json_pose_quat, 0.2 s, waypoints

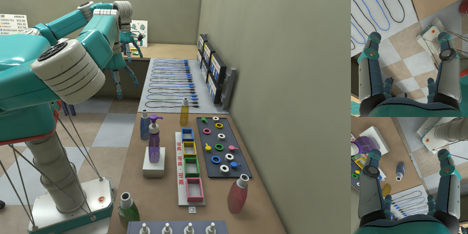R 368 -197 293, 0 0 -100, 0 100 0, 126, tips 0 -73 123, 72 0 123, 0 72 123, -72 0 123. L 461 140 294, 0 0 -100, 0 -100 0, 126, tips 0 73 123, 73 0 123, 0 -73 123, -73 0 123. Base. Camera 327 -850 602, 32 75 -57, 93 -36 5
{"right": {"position": [0.368, -0.197, 0.293], "rotation": [0.000, 0.000, -1.000, 0.000], "gripper": 0.126, "thumb": [0.000, -0.073, 0.123], "index": [0.072, 0.000, 0.123], "middle": [0.000, 0.072, 0.123], "ring": [-0.072, 0.000, 0.123]}, "left": {"position": [0.461, 0.140, 0.294], "rotation": [0.000, 1.000, 0.000, 0.000], "gripper": 0.126, "thumb": [0.000, 0.073, 0.123], "index": [0.073, 0.000, 0.123], "middle": [0.000, -0.073, 0.123], "ring": [-0.073, 0.000, 0.123]}, "base": [0.000, 0.000, 0.000]}

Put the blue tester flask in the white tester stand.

{"right": {"position": [0.369, -0.198, 0.293]}, "left": {"position": [0.463, 0.140, 0.293], "rotation": [0.000, 1.000, 0.000, -0.001]}, "base": [-0.002, -0.002, 0.043]}
